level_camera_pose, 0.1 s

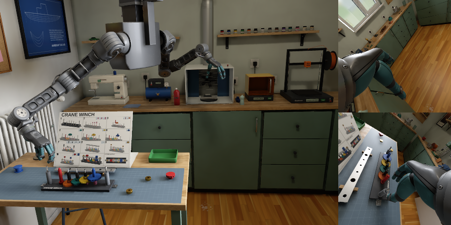R -589 521 1132, -1 100 0, 91 1 -42, 48, tips 15 15 124, 24 79 125, 7 78 125, -10 40 66. L 304 306 1901, 0 100 0, -81 0 58, 96, tips 15 12 123, 21 -106 124, 4 -106 125, -13 -107 122. Base. Camera 660, -1 28 96, 100 5 0
R353630533499600500591501458048t500500500i500500500m500500500r500500500 L576577725500600500419500558096t500500500i500500500m500500500r500500500 B500500500

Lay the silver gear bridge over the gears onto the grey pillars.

R353630533500600500591500458048i500501500 B497499500
